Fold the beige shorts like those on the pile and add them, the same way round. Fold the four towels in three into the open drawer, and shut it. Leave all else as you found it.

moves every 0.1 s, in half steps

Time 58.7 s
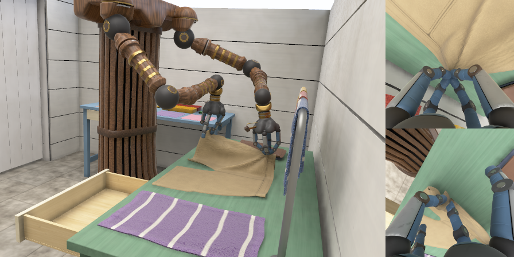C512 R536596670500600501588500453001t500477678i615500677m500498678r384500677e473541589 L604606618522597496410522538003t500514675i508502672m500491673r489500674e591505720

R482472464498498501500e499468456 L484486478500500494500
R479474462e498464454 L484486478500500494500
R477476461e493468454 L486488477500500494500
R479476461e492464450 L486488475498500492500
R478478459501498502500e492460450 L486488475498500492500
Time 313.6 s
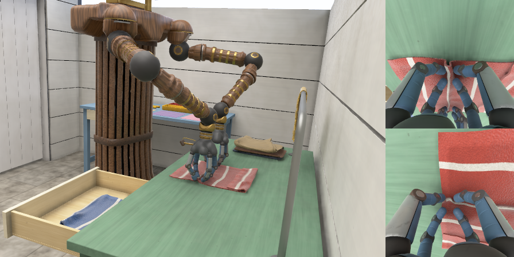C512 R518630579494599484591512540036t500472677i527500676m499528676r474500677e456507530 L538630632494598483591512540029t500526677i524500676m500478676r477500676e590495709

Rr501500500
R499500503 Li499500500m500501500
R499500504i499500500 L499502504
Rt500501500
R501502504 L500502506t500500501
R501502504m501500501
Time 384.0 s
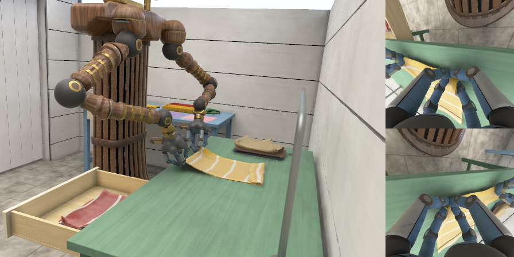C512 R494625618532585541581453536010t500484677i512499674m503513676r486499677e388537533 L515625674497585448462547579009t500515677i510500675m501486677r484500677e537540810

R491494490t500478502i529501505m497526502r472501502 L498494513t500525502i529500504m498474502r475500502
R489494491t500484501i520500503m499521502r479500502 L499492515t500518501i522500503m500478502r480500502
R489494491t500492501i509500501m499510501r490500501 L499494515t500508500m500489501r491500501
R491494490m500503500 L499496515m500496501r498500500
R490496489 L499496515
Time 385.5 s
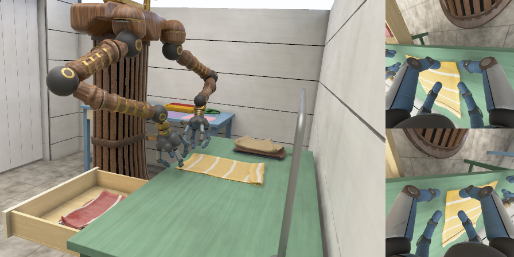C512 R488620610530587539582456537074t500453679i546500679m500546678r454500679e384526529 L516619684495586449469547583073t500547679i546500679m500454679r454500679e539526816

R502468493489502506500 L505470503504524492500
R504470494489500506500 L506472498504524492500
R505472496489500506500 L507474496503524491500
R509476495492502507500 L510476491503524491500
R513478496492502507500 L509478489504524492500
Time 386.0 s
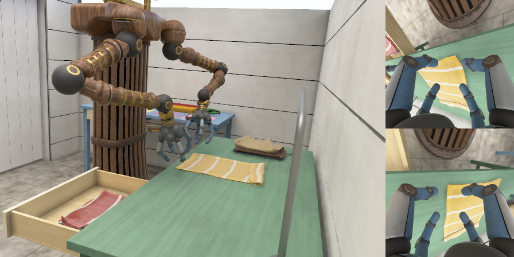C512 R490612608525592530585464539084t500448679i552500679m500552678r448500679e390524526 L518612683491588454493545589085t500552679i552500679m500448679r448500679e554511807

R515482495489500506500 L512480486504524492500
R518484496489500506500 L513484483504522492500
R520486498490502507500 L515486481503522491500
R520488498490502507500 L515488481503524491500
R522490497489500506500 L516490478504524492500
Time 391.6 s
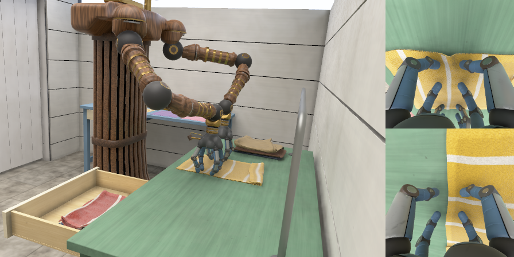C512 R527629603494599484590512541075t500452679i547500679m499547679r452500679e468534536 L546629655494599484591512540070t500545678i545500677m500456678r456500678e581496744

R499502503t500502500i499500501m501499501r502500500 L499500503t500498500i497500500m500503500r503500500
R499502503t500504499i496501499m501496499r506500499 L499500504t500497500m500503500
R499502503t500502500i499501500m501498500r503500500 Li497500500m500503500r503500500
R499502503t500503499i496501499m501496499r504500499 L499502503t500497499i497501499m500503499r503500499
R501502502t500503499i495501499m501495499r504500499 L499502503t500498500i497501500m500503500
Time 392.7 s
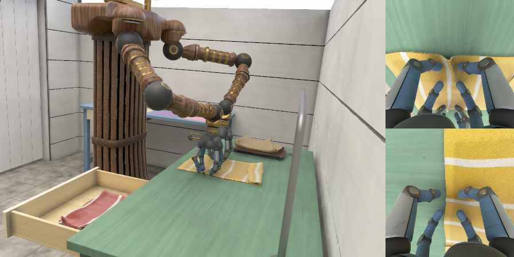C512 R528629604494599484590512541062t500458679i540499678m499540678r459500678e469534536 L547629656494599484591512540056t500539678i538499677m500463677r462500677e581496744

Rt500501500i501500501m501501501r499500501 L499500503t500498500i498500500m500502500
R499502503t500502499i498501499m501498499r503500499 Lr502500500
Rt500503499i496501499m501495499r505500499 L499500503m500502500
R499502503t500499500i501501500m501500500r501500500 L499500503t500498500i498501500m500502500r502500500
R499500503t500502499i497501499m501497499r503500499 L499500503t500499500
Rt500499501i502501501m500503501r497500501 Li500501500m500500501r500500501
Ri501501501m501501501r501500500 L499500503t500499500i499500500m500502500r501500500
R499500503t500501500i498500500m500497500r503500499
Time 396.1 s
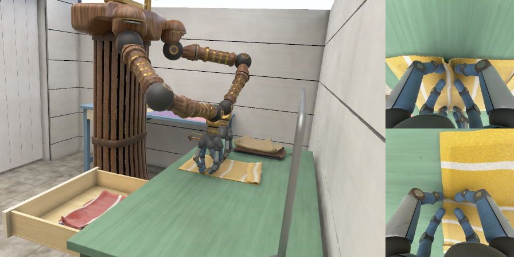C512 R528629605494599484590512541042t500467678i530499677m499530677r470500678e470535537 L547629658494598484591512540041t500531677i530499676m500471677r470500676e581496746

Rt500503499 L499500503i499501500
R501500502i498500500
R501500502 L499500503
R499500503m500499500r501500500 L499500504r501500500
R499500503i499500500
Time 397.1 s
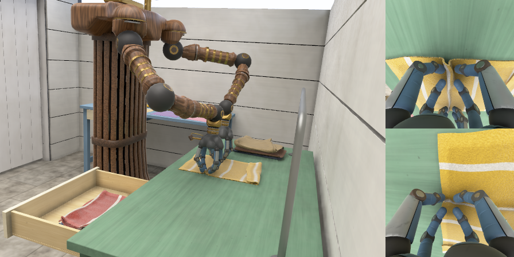C512 R528630606494598484590512541034t500471677i526499676m499525676r475500676e471535538 L548630659494598484591512540038t500530676i529500676m500472677r471500676e581496747

R499500503
Rt500501500i499501500r501500500 L499502503i499500501m500501500r501500500
Rm501499500
Rr501500500 Lt500500501
Lm500501500r501500500
Rt500501500i499501500r501500500 Li499500500r501500500
Rm501499500 Lt500499500m500502500r502500500
R499500503 L499502503
R499500504i499501500r501500500 Li499501500
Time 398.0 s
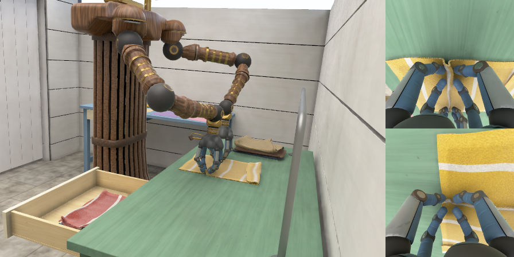C512 R529630607494599484590512541031t500473677i525499676m499523676r477500676e471536538 L548630659494599484591512540033t500527677i527499676m500475677r474500676e581496747

R501500504t500501500i499501500m501499500 L499502504r501500500
R501500504 Li499501500m500501500r501500500
R499500504i499501500m501499500r501500500 L499502504
R499502504 L499502504t500500501r501500500
Rt500501500i499501500 L499502504
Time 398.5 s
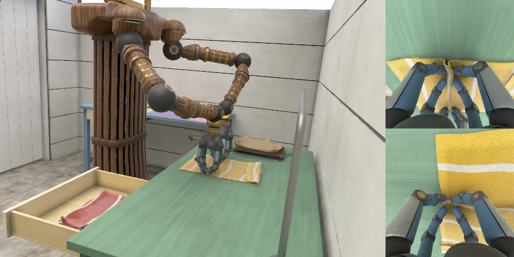C512 R529630608494598484590512541028t500474677i523499676m499522676r478500676e472536539 L548630660494598484591512540031t500526677i525499676m500475677r474500677e581496748

R499500504m501499500r501500500 L499502504m500501500r501500500
L499502504i499501501r502500500
Ri499501501 Lt500500501m500502500
Rt500501500r501500500
Li499501500
Ri499501500m501499501r501500500 Lt500499500m500502499r502500499
Rt500501500r501500500 L499504503i499501500
R498502501r501500500 Lm500502499
Ri499501500m501499500r501500500
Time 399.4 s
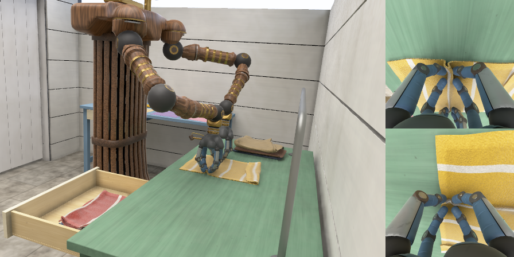C512 R529630608494599484590512541025t500476678i522499676m499520677r480500676e472536539 L548630661494599484591512540026t500523677i522499676m500477677r476500677e581496748

Rt500501500m501499500r501500500 Lr502500500
Ri499501500r501500500
Rm501498500r501500500
Rt500501500i498501500r501500500
Rr501500500 Li500501500m500502500r502499499
Rr501500500
Rt500502500r501500500
Ri498501500m502498500r501500500
Rm502498499 Lm499502499
Rt500502499i496501499m502497499r503500499 Li499501500m499503499r503500499
Rt500505498i492501497m502492497r507500497 Lt500497499i494501498m499507497r508500497
Rt500507496i489501495m501489495r510500495 Lt500494498i491501496m499510495r511499495
Ri490501495 Lm499510495
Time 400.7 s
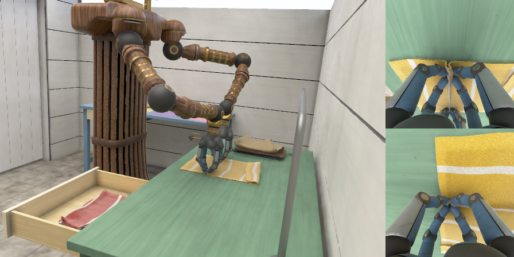C512 R529630608494599484590512541012t500482676i517499676m499514675r487501675e472536539 L548630661494599484591512540019t500520676i519500675m500482675r481501675e581496748

Rt500505497i491501495r507499496 Lt500496498i493500497r507499496
Ri492501496 Lt500496498m500506497
Rr506498497 Lr505500498
Rt500504498 Lt500497499
hold
Lm500506497
Li494502497m500507497
Lr505499497
R500486500 L498486501
R500468500 L499468503t500496499
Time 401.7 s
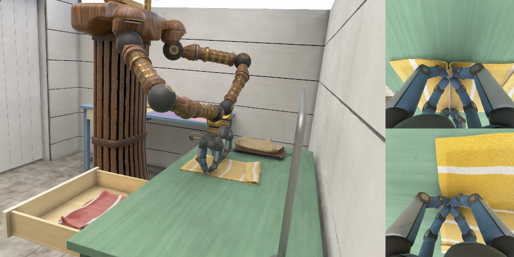C512 R529629608494598484590512541011t500482676i516499676m499513675r489501674e472536539 L548629660494598484591512540014t500518675i517499675m500484675r485501674e581495749

R498456501e508478491 L501456502i494501497
R498456501t500505498e510474491 L498454501e502460499
R498456501 L498456501t500496498i493501497m500507497r506499497e502460499
R498456501i492501496m501493497e506488500 L500456500e501462502
R498456501e505484496 L500456500e499464503
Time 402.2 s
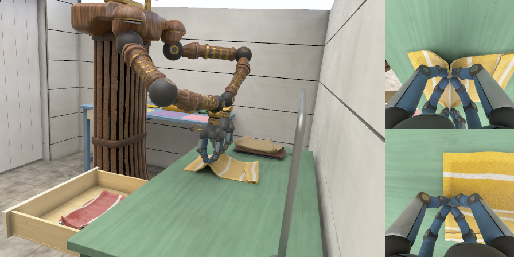C512 R529617608494599484590512541011t500482676i516499676m499513675r489501673e473530537 L549617660494598484591512540013t500517676i517499675m500484675r485501674e581485750

R500458500i491501496 L498456501m500508496e498466501
R500456500t500505497m501493496 L498454501e498464507
R498456501 L500456500e497464505
R500456500r505500498 L501456502e496462501
R502456499 L503456501
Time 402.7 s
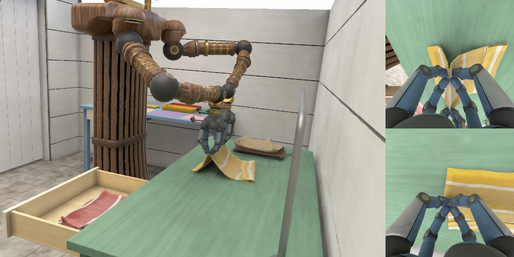C512 R530606608494599484590512541010t500483676i515499676m499513675r489500674e474525535 L549605660494598484591512540013t500517676i516499675m500484675r485501674e580474751

R502456499t500505498 L503456501
R500456500 L500456500
R500456500m501492496 L500456500
R501456497i491501495r506499497 L503456501
R503456497t500505497e517458494 L502456499e493466504
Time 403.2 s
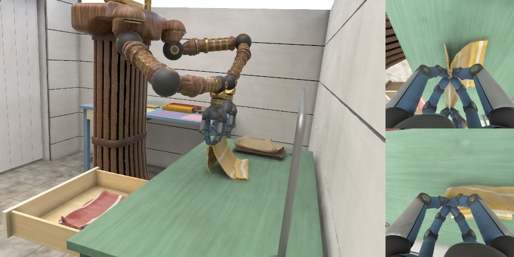C512 R530594608494599484590512541009t500484676i515499676m499513675r489501674e475520533 L550593660494598484591512540013t500517676i516499675m500484675r485501674e578465754

R502458499e523434493 L502456499e491466505
R502456499e519440494 L502456499e492468507
R502454499 L503456501e491468511
R500456500 L500456500
R500456500 L500456500e494488521
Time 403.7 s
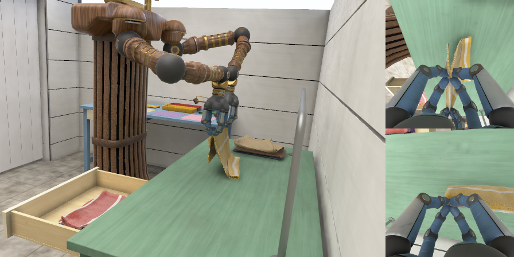C512 R531582607494599484590512541009t500484676i515499676m499513675r490501674e479507532 L551582660494598484591512540013t500517676i516499675m500484675r485501674e576455756

R499456498e510456497 L500456500e499510530
R500456500e511434496 L501458502e498508526
R498456501e510438499 L499458503
R498456501 L496456501e495496516
R495456497 L495456497e499516523
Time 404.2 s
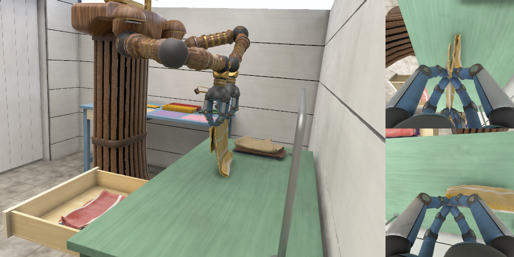C512 R532570607494598484590512541009t500484676i515499676m499513675r490501674e480494531 L551570659494598484591512540013t500517676i516499675m500484675r485501674e574454762

R494458496 L495456497e500512519
R494458496 L495458497e496494508
R492456496e497458497 L492458496e496492501
R489456493e495434497 L492458494e497498505
R491456492e491438497 L490456495e502512508
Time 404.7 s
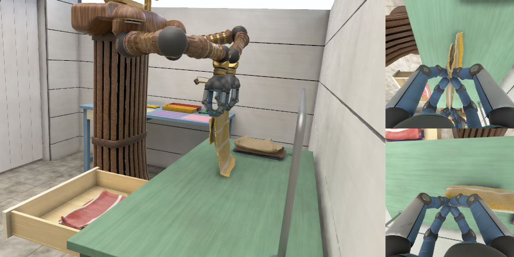C512 R530558606494598484590512541009t500484676i515499676m499513675r490501674e479483530 L550558658494598484591512540013t500517676i516499675m500484675r485501674e573453766

R489456493 L490456495e502512506
R489456493 L489456493
R489458491 L489456493
R489458491 L487458492
R490472495 L491472497
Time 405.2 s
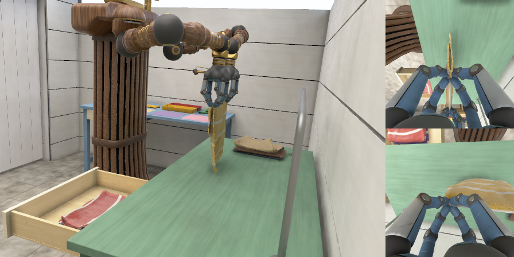C512 R528547604494599484590512541009t500484676i515499676m499513675r490501674e475475528 L547547656494598484591512540013t500517676i516499675m500484675r485501674e572451766

hold
hold
hold
hold
L498498501 B500500497
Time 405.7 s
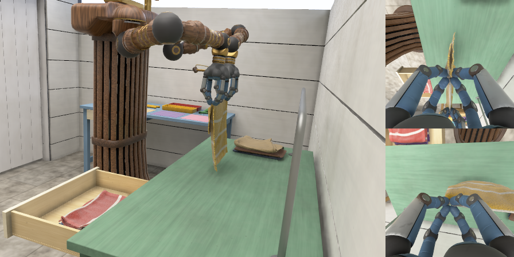C512 R528546603494599484590512541009t500484676i515499676m499513675r490501674e474474528 L547545656494598484591512540013t500517676i516499675m500484675r485501674e572451766

B500500487
B500500474
B500500461
B500499450
B500499440
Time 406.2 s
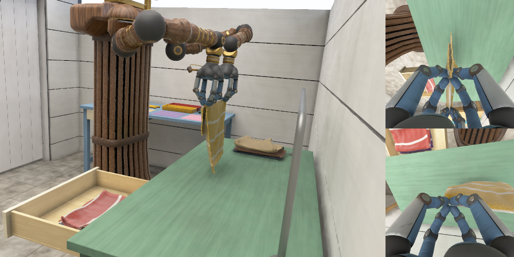C512 R517546593492598484594513530009t500484676i515499676m499513675r490501674e456474524 L543545643492598484595513530013t500517676i516499675m500484675r485501674e580451749

B500499433
B500499428
L497498503 B500499426
B500500425
B500500427
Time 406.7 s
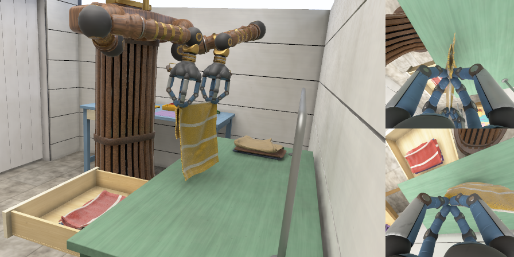C512 R487546572488599487599512504009t500484676i515498676m500513675r490501674e410474522 L525545613488598487599512503013t500517675i516498675m499484675r485502674e590451706

B500499431
B500499438
R499498503 B500500447
B500500457
B500499469
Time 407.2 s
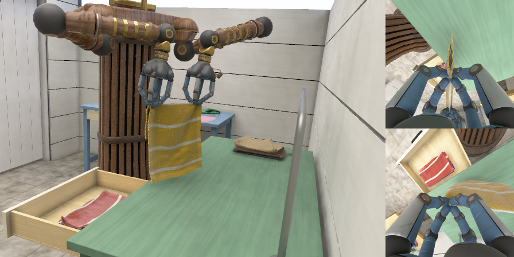C512 R459546561486599490598512482009t500484676i515498676m500513675r490500674e373474530 L505545593486599490598512482013t500517675i516498675m499484675r485502674e589451670

B500500482
hold
hold
hold
hold
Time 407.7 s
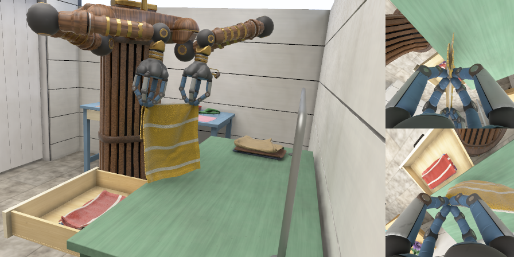C512 R456546560486599491597512479009t500484676i515498676m500513675r490500674e368474531 L503545591485598491597512478013t500517675i516498675m499484675r485502674e588451665

hold
hold
R491498497500498500500 L489498499500498500500
R485498492500496500500 L480500498500496500500
R479500488500494500500 L473500496500494500500
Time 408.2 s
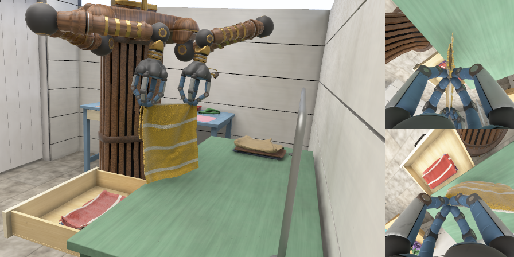C512 R454545559486599490597512481009t500484676i515498676m500513675r490500674e366474532 L501545590485598491597513480013t500517675i516498675m499484675r485502674e588451663

R474500485500494500500 L469498495500494500500e495518470
R472500484500494500500 L465498496500494500500e497538465
R471500482500492500500 L463500495500492500500e492530463
R470500480500492500500 L460502494500492500500
R466500479498492501500 L458500493499492498500
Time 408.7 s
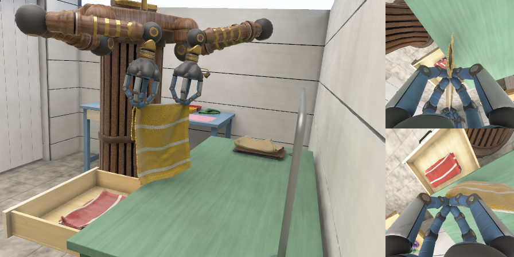C512 R447546554486599490598512487009t500484676i515498676m500513675r490500674e356475534 L491546588486598490598513487013t500517675i516498675m499484675r485502674e585455653

R464500478498492501500 L453500492500490500500
R463502476500490500500 L451502493498490501500
R462502474500490500500e452502515 L449504491498490501500e468494454
R460502475498490501500 L449504491500490500500
R460504475498488501500 L446504490500490500500
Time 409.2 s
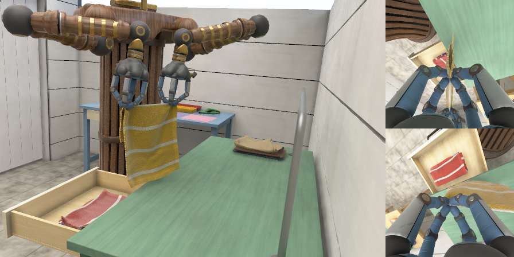C512 R437547547487599488599512496009t500484676i515498676m500513675r490500674e343476538 L478547585488599488599512496013t500517675i516498675m499484675r485502674e576453640

R460506473500488500500 L444504491500488500500
R460506473500488500500 L443506491498488501500e459500450
R458506474500490500500 L442506489498488501500e457500451
R458506474498490501500 L442506489500488500500e454504450
R457508472498488501500 L442508489500488500500e451504451
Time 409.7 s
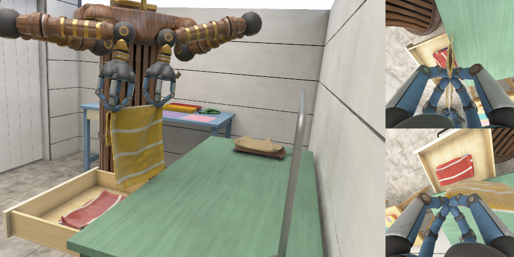C512 R426549538489599487599512507009t500484676i515498676m500513675r490500674e329479545 L462549581489599487599512507013t500517675i516498675m499484675r485502674e564453626

R460510473498488501500 L442510489498488501500e449504453
R460508473498488501500 L439510488499488503500e447508454
R460508473500488500500 L440512490501488502500
R460510473500488500500 L442512489500488500500
R460512473498488501500e464508526 L442512489498488501500
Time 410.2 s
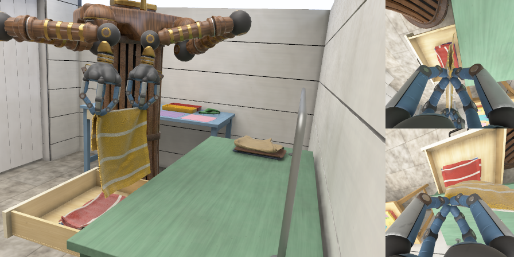C512 R414552530491599486597512519009t500484676i515498676m500513675r490500674e317482553 L445552577491599486598512519013t500517675i516499675m500484675r485502674e549455614

R460512475498490501500e470506524 L444512489498488501500
R463512476498490501500e472508524 L446514488500490500500
R464512478498490501500e474510523 L446514490500490500500
R464512478498490501500e473508526 L448514489498490501500
R466512479500490500500 L450512489498490501500e448516475
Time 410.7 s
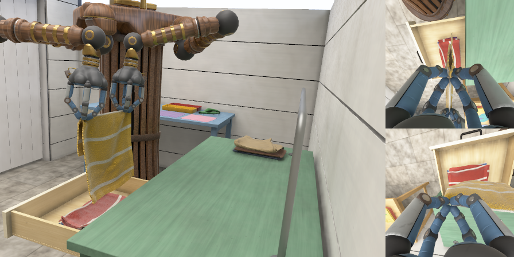C512 R404556523492598485595512528009t500484676i515498676m499513675r490500674e309483560 L430556573492599485595512529013t500517675i516499675m500484675r485501674e533458604

R469512483500490500500 L453514492500490500500e450516476
R470508480498490501500 L455510491498490501500e453512477
R474512483498492501500 L458514493498492501500i493501496r506499497e456516481
R474510485500494500500 L460512492501492502500e459514484
R477510486500494500500 L464510493501494502500
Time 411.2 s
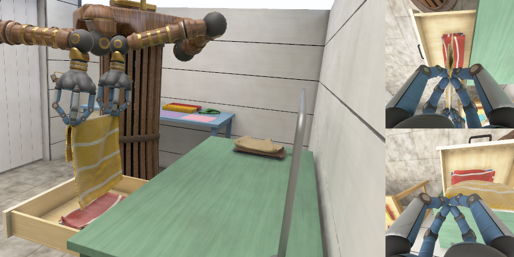C512 R396560517493599485592512536009t500484676i515498676m499513675r490500674e303485565 L418560569494599484592512537013t500517675i516499675m500484675r485501674e520461599

R479510488498492501500 L469510495498494501500
R482506491498494501500 L473508496498494501500
R485504492500496500500 L479506499500496500500
R492502496 L488502502500498500500
L497500503
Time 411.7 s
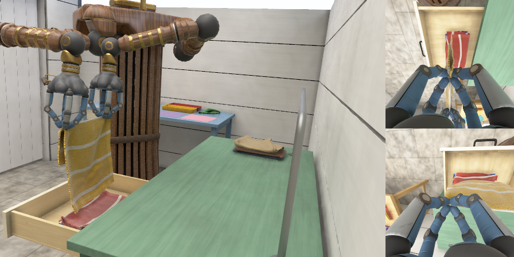C512 R391563514494599485591512541009t500484676i515499676m499513675r490500674e301486568 L410562567494599484591512541013t500517675i516499675m500484675r485501674e513464596

R501498502498500501500
hold
hold
hold
hold
